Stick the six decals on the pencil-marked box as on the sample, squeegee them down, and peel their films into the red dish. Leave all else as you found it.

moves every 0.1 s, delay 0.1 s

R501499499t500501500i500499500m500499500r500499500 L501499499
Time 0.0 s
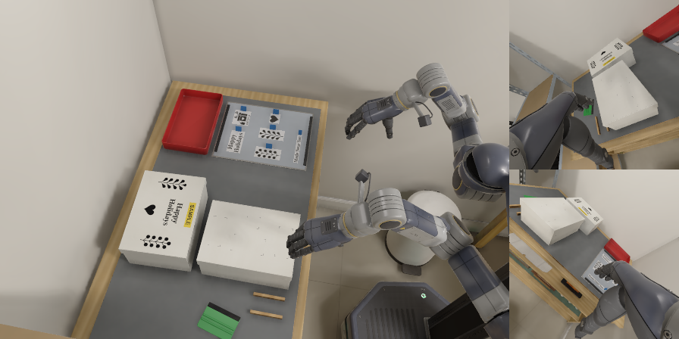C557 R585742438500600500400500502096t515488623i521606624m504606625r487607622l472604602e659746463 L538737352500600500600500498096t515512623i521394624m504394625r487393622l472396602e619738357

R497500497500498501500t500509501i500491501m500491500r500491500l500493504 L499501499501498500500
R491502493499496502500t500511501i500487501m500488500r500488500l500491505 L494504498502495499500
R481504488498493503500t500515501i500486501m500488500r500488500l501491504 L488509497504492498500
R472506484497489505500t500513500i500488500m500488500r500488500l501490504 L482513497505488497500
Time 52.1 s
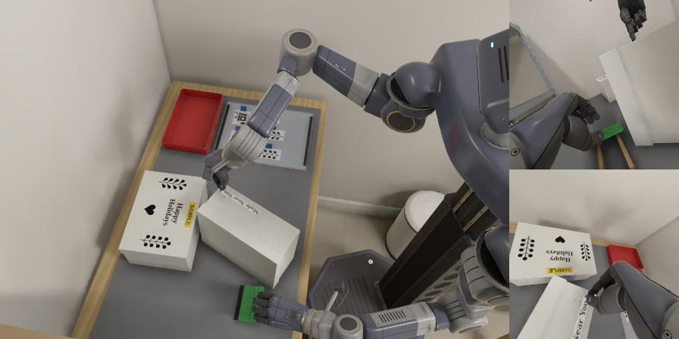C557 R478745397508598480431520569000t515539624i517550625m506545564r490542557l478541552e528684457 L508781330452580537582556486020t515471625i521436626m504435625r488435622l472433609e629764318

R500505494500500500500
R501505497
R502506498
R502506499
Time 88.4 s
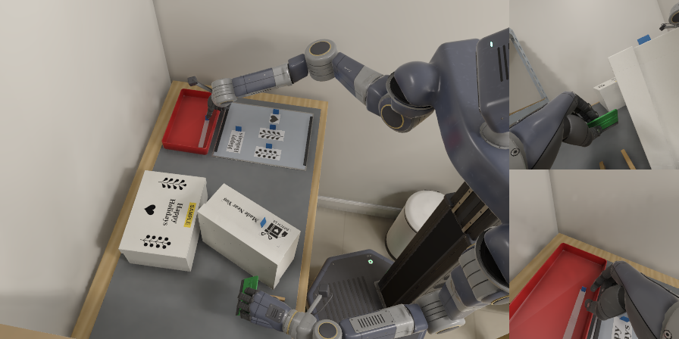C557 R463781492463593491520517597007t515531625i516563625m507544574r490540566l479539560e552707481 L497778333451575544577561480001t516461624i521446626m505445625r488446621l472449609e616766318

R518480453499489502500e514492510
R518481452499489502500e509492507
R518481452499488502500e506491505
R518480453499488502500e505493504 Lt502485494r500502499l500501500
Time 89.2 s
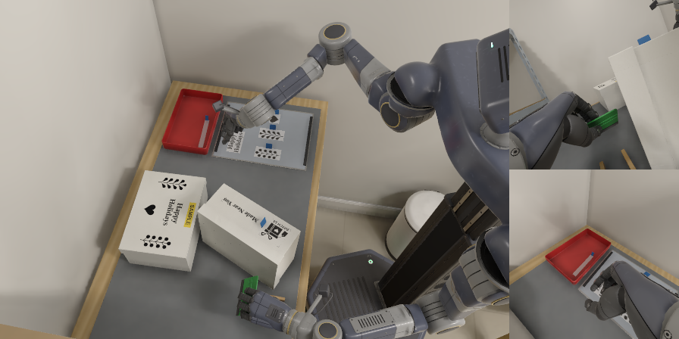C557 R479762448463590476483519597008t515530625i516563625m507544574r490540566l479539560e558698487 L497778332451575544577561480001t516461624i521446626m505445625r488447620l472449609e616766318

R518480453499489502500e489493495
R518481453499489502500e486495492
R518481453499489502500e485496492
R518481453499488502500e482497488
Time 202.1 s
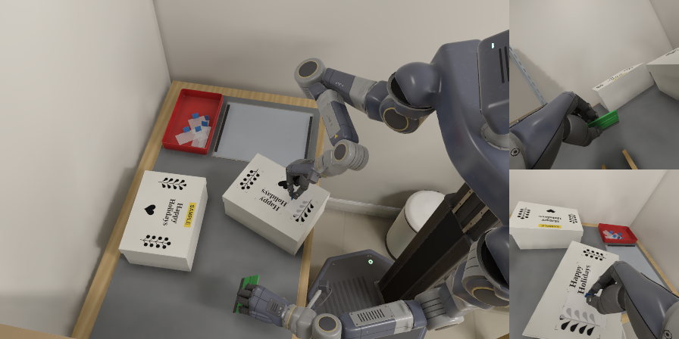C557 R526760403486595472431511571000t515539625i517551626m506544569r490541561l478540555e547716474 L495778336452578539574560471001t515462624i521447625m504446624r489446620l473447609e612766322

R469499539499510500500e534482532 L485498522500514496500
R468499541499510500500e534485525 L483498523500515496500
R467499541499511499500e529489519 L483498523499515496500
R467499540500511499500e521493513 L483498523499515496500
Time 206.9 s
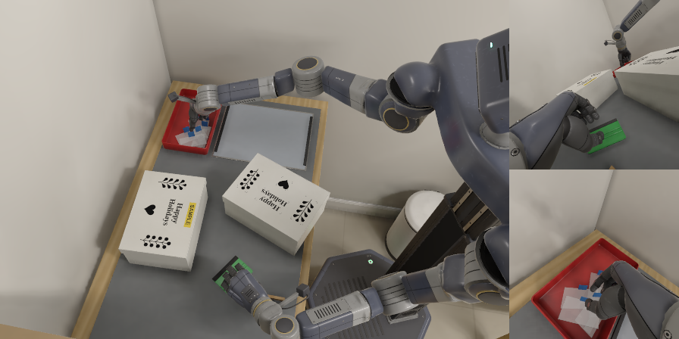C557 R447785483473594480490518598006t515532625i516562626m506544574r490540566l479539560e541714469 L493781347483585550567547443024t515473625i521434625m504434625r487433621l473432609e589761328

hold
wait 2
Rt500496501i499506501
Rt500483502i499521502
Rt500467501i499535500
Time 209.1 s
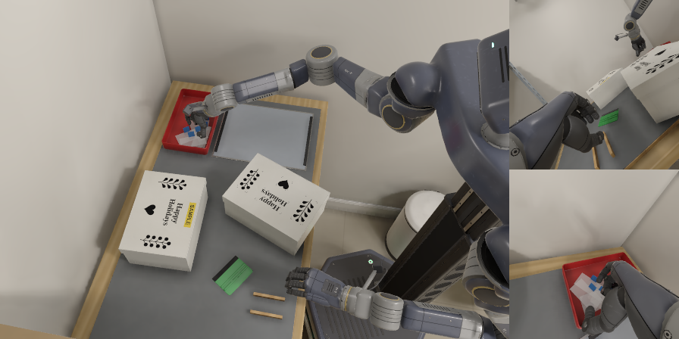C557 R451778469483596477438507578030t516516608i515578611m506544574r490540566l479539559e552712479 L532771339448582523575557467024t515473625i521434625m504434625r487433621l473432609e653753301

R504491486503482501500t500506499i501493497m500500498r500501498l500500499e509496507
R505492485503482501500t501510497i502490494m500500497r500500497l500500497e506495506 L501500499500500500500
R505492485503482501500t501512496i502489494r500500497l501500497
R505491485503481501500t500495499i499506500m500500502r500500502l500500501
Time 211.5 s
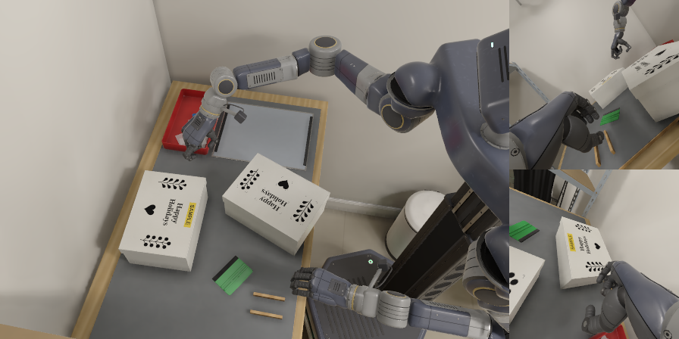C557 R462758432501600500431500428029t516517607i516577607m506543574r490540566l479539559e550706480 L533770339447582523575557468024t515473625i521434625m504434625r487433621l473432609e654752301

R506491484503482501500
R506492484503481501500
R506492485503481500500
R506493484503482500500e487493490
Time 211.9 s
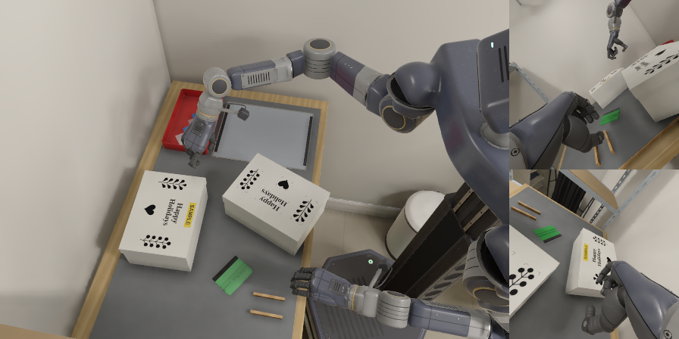C557 R464755426499600504451503413029t516517607i516577607m506543574r490540566l479539559e547705478 L533770339447582523575557468024t515473625i521434625m504434625r487433621l473432609e654752301

R507495482503482501500e487493490
R508499479503482502500
R509503476502482501500
R510507473501481501500
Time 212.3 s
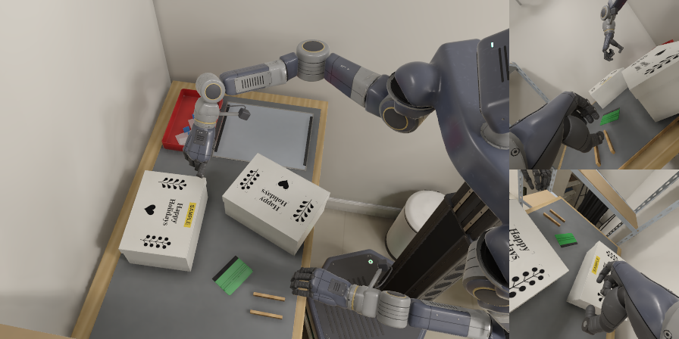C557 R467754417496600508480507402029t516517607i516577607m506543574r490540566l479539559e540704472 L533770339447582523575557468024t515473625i521434625m504434625r487433621l473432609e654752301

R511510471501481502500
R512513469501482502500e488505485
R512517466500482502500e488507483
R513521463499481502500e488511480
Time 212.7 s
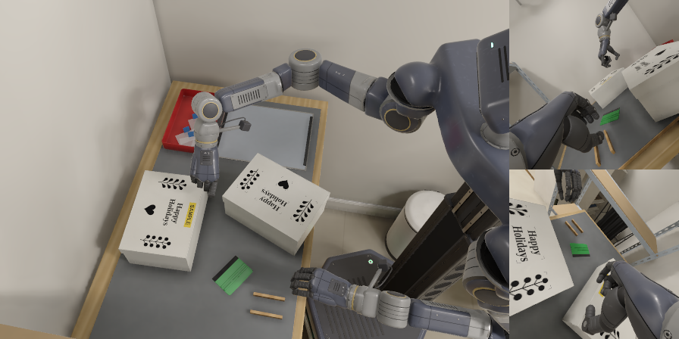C557 R471760403491599507509508401029t516517607i516577607m506543574r490540566l479539559e535707465 L533770339447582523575557468024t515473625i521434625m504434625r487433621l473432609e654752301

R514524461499481502500e488514477
R515526459499482502500e487514474 L501500500
R515527458499482502500e488514472
R515527458498482502500e488514469
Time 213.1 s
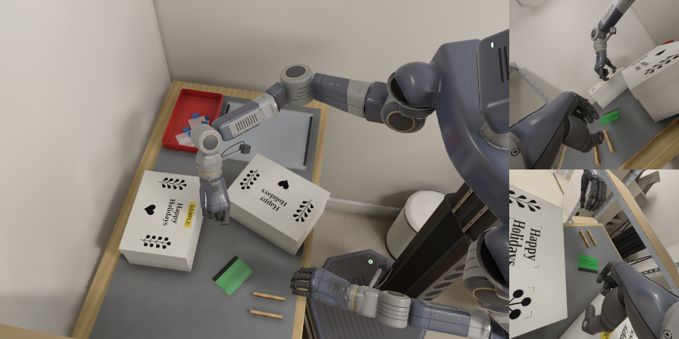C557 R476770387487599503533507406029t516517607i516577607m506543574r490540566l479539559e531711458 L533770339447582523575557468024t515473625i521434625m504434625r487433621l473432609e654752301

R515527459498482502500
R515528459499481502500
R515528459499481502500
R514526460498482502500
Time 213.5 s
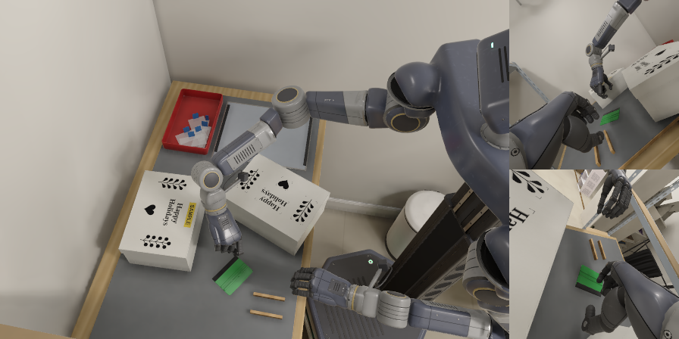C557 R483784366485599496561506421029t516517607i516577607m506543574r490540566l479539559e526719439 L533770339447582523575557468024t515473625i521434625m504434625r487433621l473432609e654752301

R513524463498484502500e495506460
R511519472499488502500
R507512482499492501500
R504506491499496500500
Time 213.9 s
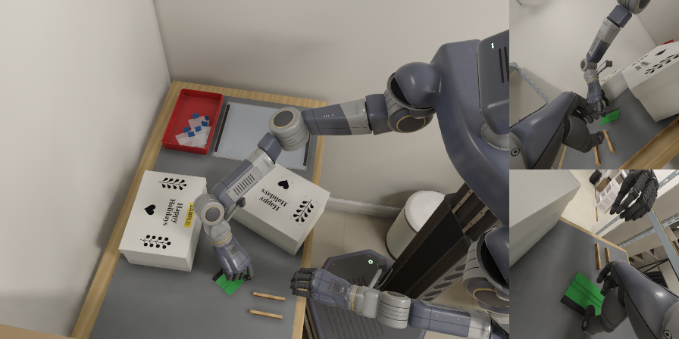C557 R487793353484598491575506434029t516517607i516577607m506543574r490540566l479539559e524721425 L533771339447582523575557468024t515473625i521434625m504434625r487433621l473432609e654752301

hold
R501499501500500501500
hold
R501499501500500500500
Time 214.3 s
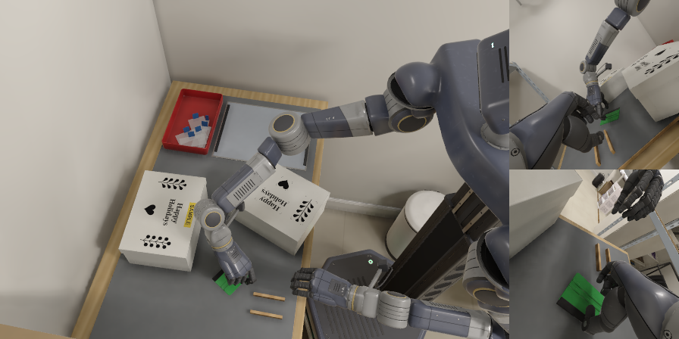C557 R487793353484598491576507435029t516517607i516577607m506543574r490540566l479539559e524721424 L533770339447582523575557468024t515473625i521434625m504434625r487433621l473432609e654752301

R501499500
hold
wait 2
R500499501
R500500502
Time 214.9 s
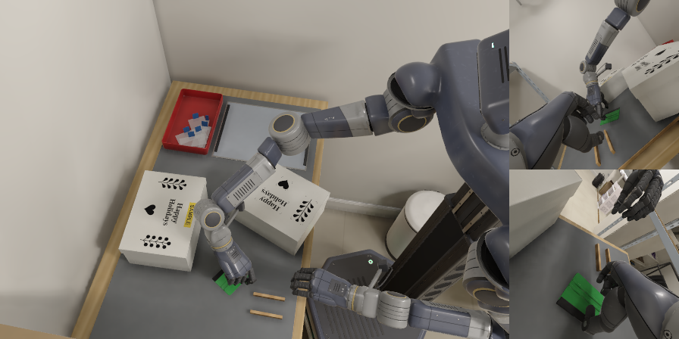C557 R487793352484598491576506435029t516517607i516577607m506543574r490540566l479539559e524721424 L533770339447582523575557468024t515473625i521434625m504434625r487433621l473432609e654752301

hold
hold
hold
R503499498500501500500
R505499497500503500500
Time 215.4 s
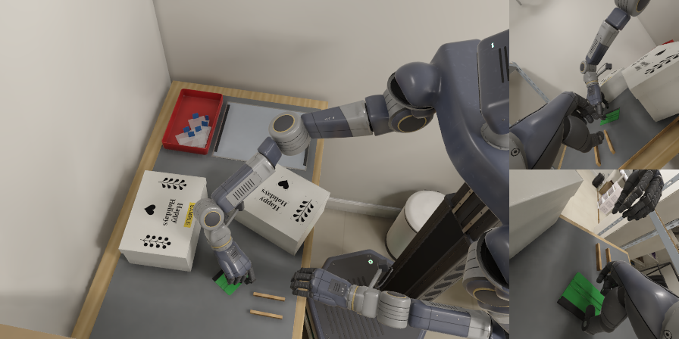C557 R487794353484598491576506435029t516517607i516577607m506543574r490540566l479539559e525721424 L533770339447582523575557468024t515473625i521434625m504434625r487433621l473432609e654752301

R505499497500503500500
R505499497500503500500
hold
hold
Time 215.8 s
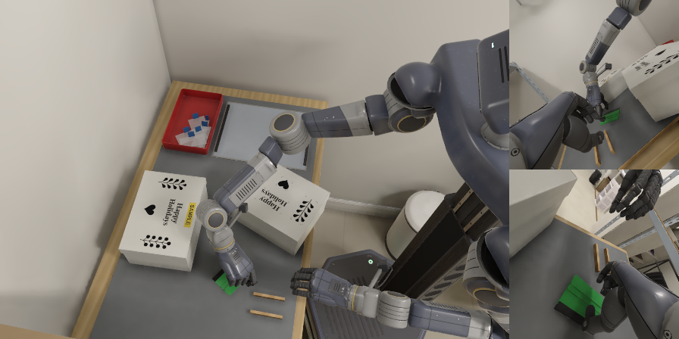C557 R489793351484598492573506432029t516517607i516577607m506543574r490540566l479539559e525722425 L533770339447582523575557468024t515473625i521434625m504434625r487433621l473432609e654752301

R501499500
hold
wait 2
R501506500
R501512500
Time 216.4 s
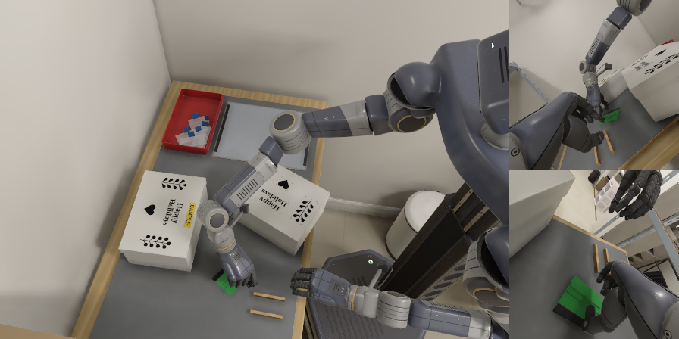C557 R489794351484598492573506432029t516517607i516577607m506543574r490540566l479539559e525723425 L533770339447582523575557468024t515473625i521434625m504434625r487433621l473432609e654752301

R501514500
R501513499
R501510500
R501507500
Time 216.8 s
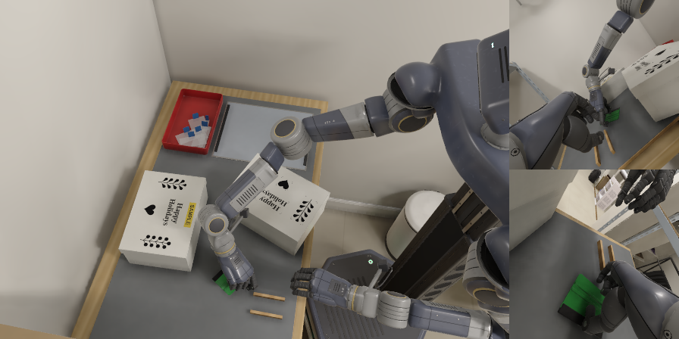C557 R489800351484598492573506432029t516517607i516577607m506543574r490540566l479539559e526725422 L533770339447582523575557468024t515473625i521434625m504434625r487433621l473432609e654752301

R501504501
hold
Rt501505500i501496501
hold
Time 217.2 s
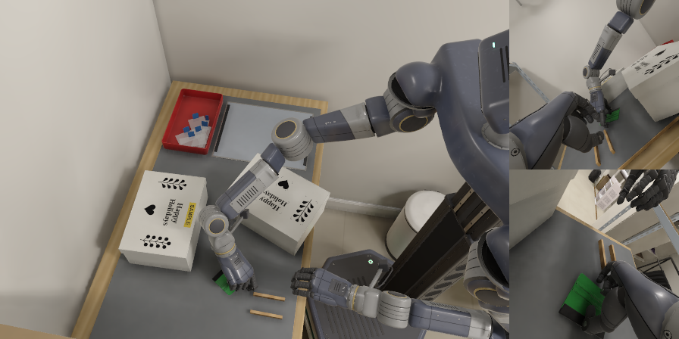C557 R489800351484598491573506432029t516517607i516577607m506543574r490540566l479539559e526725421 L533770339447582523575557468024t515473625i521434625m504434625r487433621l473432609e654752301

hold
R501503502t500503500i500495501
Rt500498500
Ri501495500
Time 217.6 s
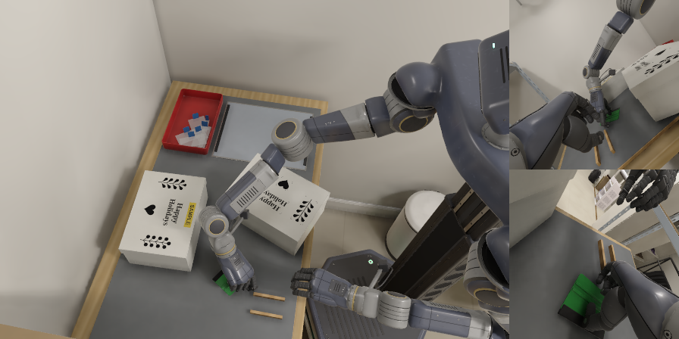C557 R489800350484598491573506432023t516521606i516574607m506543574r490540566l479539559e526725421 L533770339447582523575557468024t515473625i521434625m504434625r487433621l473432609e654752301

Ri501495500
hold
Ri500496500
Ri500496501
Rt500499500i500500501
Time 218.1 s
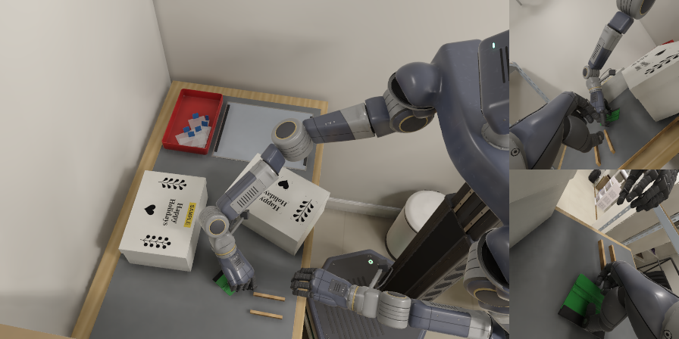C557 R489800350484598491573506432022t516520606i517569607m506543574r490540566l479539559e526725421 L533770339447582523575557468024t515473625i521434625m504434625r487433621l473432609e654752301

Rt500503500i500498499m500500499r500500499l500500499
Ri500497499m500500497r500500498l500500498
Rr500500497l501500497
Rt501503500i501494499m500500497r500500497
Rm500500497r500500497l501501498
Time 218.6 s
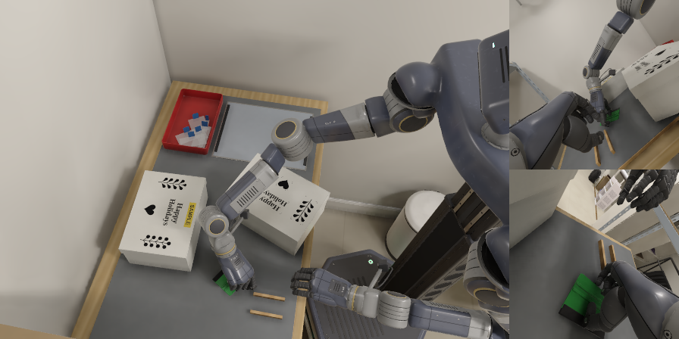C557 R489800350484598491573506432020t516522606i517570607m506544571r490540563l479539557e526725421 L533770339447582523575557468024t515473625i521434625m504434625r487433621l473432609e654752301

R500501502t501504499i501493498m500500497r500500497l500501498
R501499502
R501494502t500505498i501491497m500500497r500501498l500500498
R501489501
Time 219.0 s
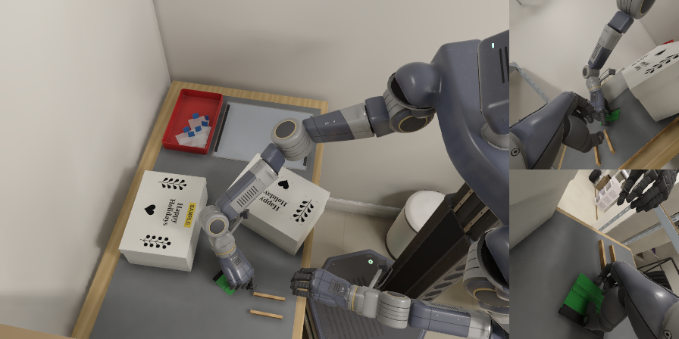C557 R489800351484598492573506432020t517522607i517570608m506544568r490540560l479540555e526725422 L533771339447582523575557468024t515473625i521434625m504434625r487433621l473432609e654752301

R501486500t500505498m500500497r499501497l500501498e496492505
R501485500t500502499i501494499l500501498
R501488501m500501498r499501498
Rm500501500r500501500
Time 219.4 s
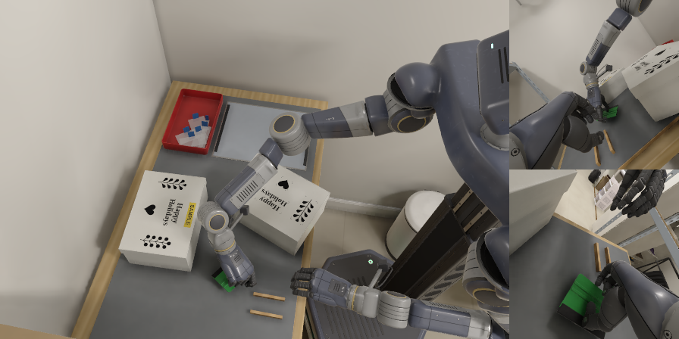C557 R489795351484598492573506432020t517521607i517570608m506544565r490541557l478541552e525723424 L533770339447582523575557468024t515473625i521434625m504434625r487433621l473432609e654753301

R501498500
R501499500
hold
R500499497500501501500
R497499490500504501500
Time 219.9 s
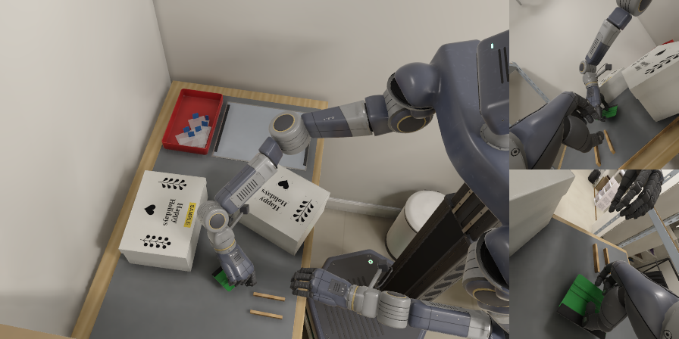C557 R489794350483598492572507431020t517521607i517569609m506545565r490542558l478541552e525722425 L533770339447582523575557468024t515473625i521434625m504434625r487433621l473432609e654753301

R494500481500508500500
R491500473500512500500
R490499470500515500500t498503498l500500501
R490499471500517500500i501494497
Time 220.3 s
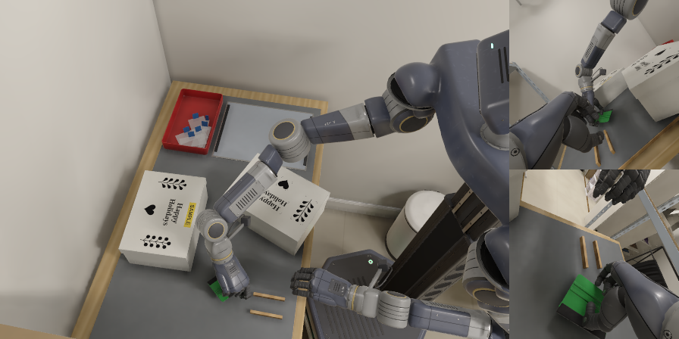C557 R484794340483598495560507420020t517521607i517569609m506545565r490542558l478541552e525722415 L533770339447582523575557468024t515473625i521434625m504434625r487433621l473432609e654753301

R492500475500518501500t498504498i501493497m500500499l501500500
R493500480500518501500t499505498r500501499l500501499e500496489
R495499484499517501500i502491497m500500498r500501498
R496498487499517500500i501492497
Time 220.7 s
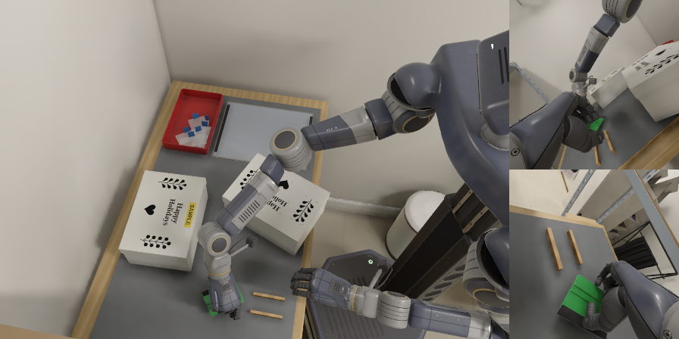C557 R481794330481598500536507407020t516522607i517570608m506545564r490543557l478542552e525720410 L533770339447582523575557468024t515473625i521434625m504434625r487433621l473432609e654752301

R497499489499518500500t500502498i501494497
R497500490500518501500m500500501r500499500
R497500490500517501500r500499501l501499501
R497499489499517500500i501494498
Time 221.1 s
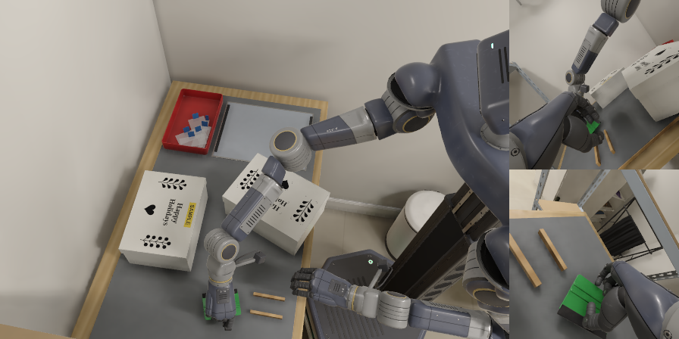C557 R479794325482598505510507401021t517521607i517570608m506545564r490542557l478542552e525720409 L533770339447582523575557468024t515473625i521434625m504434625r487433621l473432609e654752301

R497499490499518500500
R497499490500518500500e498490490
R497499490500518500500
R497499490500518500500
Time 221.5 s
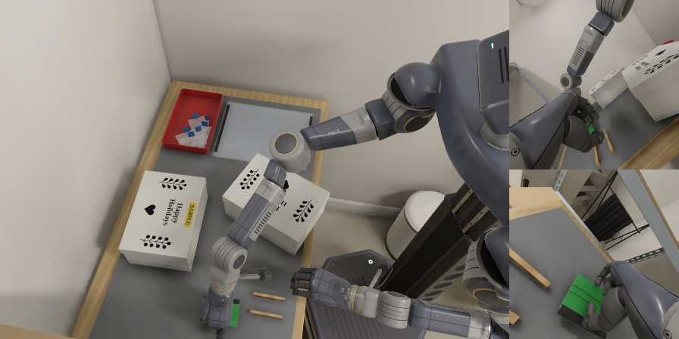C557 R477794321484598509483506402021t517521607i517570608m506545564r490542557l478541552e524717405 L533770339447582523575557468024t515473625i521434625m504434625r487433621l473432609e654752301

R497499490500517500500
R497499490500516500500
R498502493500513500500
R499505496500508501500
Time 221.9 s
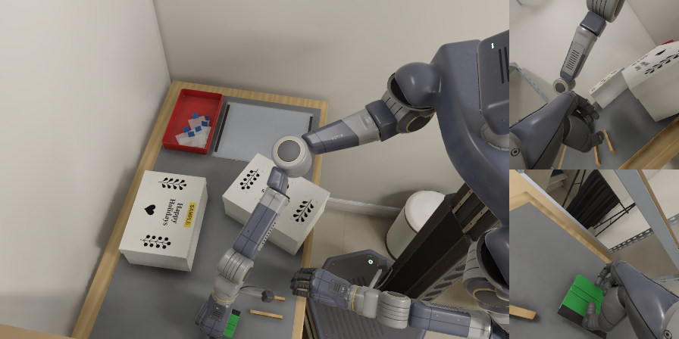C557 R475795316487598513461507408021t517522607i517570608m506545564r490542557l478541552e525714399 L533770339447582523575557468024t515473625i521434625m504434625r487433621l473432609e654752301

R500506499500504501500
hold
hold
hold
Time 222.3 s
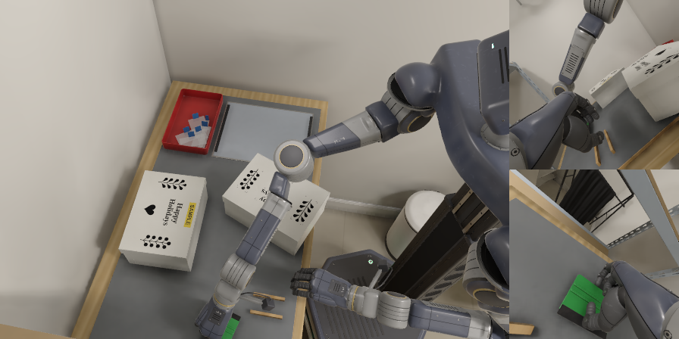C557 R475796316487598513457506410021t517522607i517570608m506545564r490542557l478541552e526715397 L533770339447582523575557468024t515473625i521434625m504434625r487433621l473432609e654752301

R501503502500501500500
R501506502500502500500
R501507501500502499500
R501506501500502499500t499502499i500496498m500500501
R501503501t500501500i500498500m500500501
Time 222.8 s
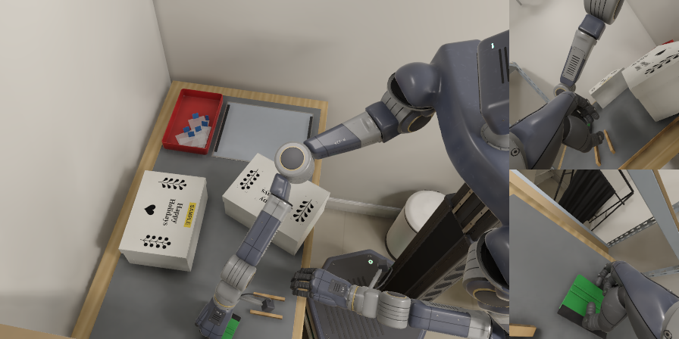C557 R475799316488598514455507411021t517522607i517570608m506545564r490542557l478541552e527717396 L533770339447582523575557468024t515473625i521434625m504434625r487433621l473432609e654752301

Rt500499500i500501500m500500499
Rt500497500i500502500m500500499
R501499502t499496500i500504500
Rt499494501i499508500m500499503r500500502l500500502
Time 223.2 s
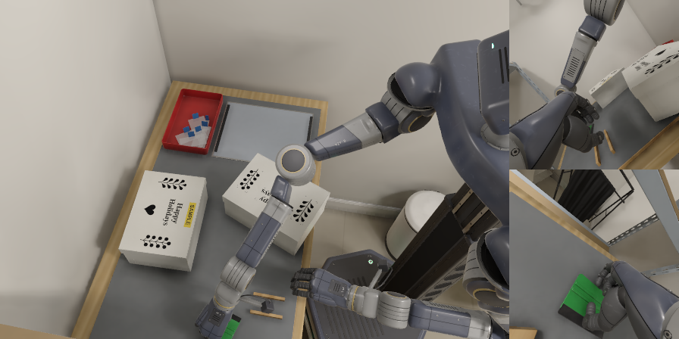C557 R475800316488598514455507411023t516520607i517571608m506545564r490542557l478541552e527717396 L533770339447582523575557468024t515473625i521434625m504434625r487433621l473432609e654752301

Rt499497500m500499506r500500503l500500503
Ri499504499m500500506r500499504l500499503
Rt500501499m500500506r500500504l500500503
Rm500500505l500500502
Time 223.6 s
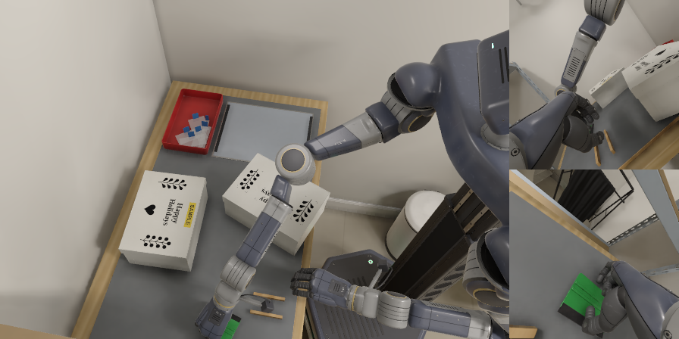C557 R475800316488598514455507411030t515516607i516578608m506544569r490542560l478541555e527717396 L533770339447582523575557468024t515473625i521434625m504434625r487433621l473432609e654752301

Rr500500502l500500502
Rr500500502
hold
Rr500499501l501500501
Rr500499501
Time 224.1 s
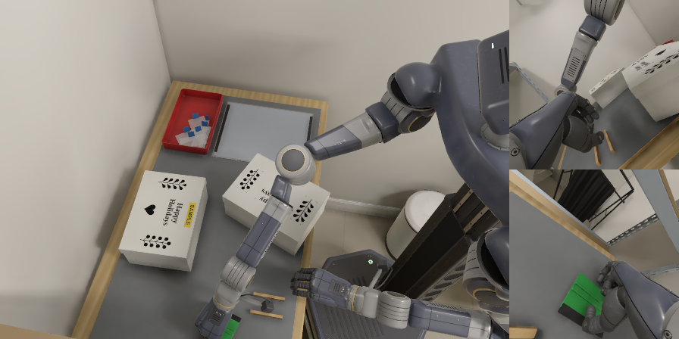C557 R475800316488598514455507411029t516517607i516578607m506544574r490541565l479540558e527717396 L533770339447582523575557468024t515473625i521434625m504434625r487433621l473432609e654752301

hold
Rr500499501l500499501
R501498501
R501492501
R501484501e494488504
R501473501
R501465501
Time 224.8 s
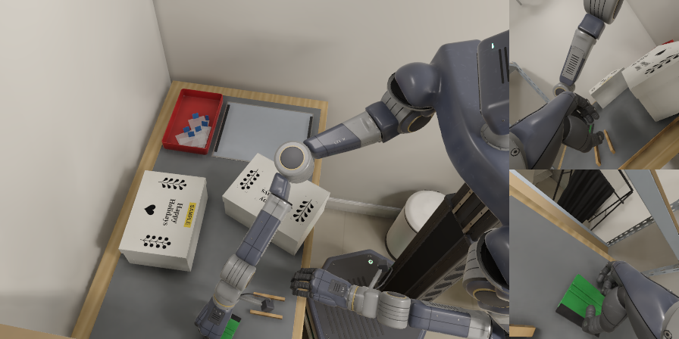C557 R475795316488598514455507411029t516517607i516578607m506544574r490540566l478539559e524712398 L533771339447582523575557468024t515473625i521434625m504434625r487433621l473432609e654752301

R501462501
R502463501
R502471501e495482506
R501481501
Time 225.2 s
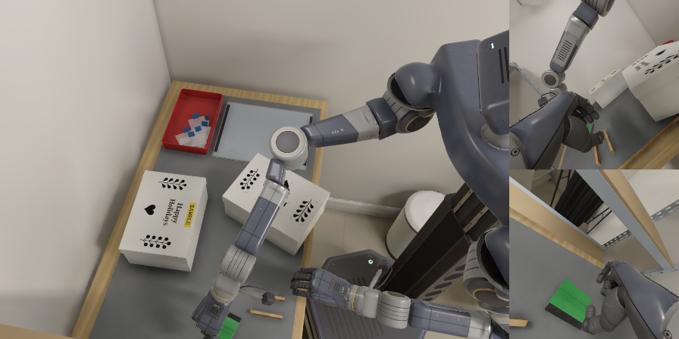C557 R475779316488598514455507411029t516517607i516578607m506544574r490540566l478539559e521703402 L533770339447582523575557468024t515473625i521434625m504434625r487433621l473432609e654752301

R500491501
hold
R501499501
hold
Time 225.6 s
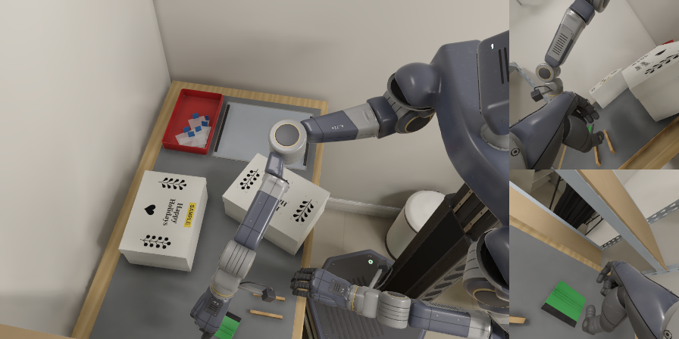C557 R475776316488598514455507411029t516517607i516578607m506544574r490540566l478539559e521702402 L533770339447582523575557468024t515473625i521434625m504434625r487433621l473432609e654753301

hold
hold
hold
hold
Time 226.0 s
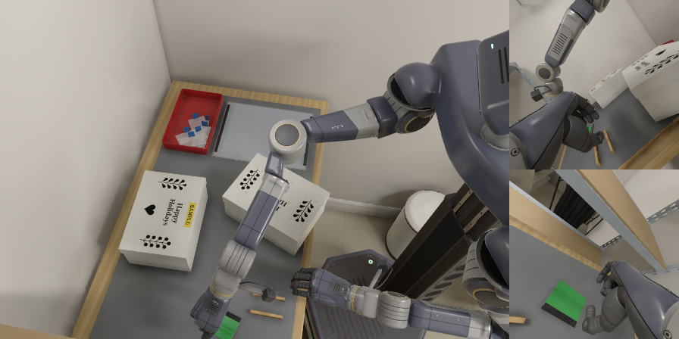C557 R475776316488598514455507411029t516517607i516578607m506544574r490540566l478539559e521702402 L533770339447582523575557468024t515473625i521434625m504434625r487433621l473432609e654753301

hold
hold
hold
hold
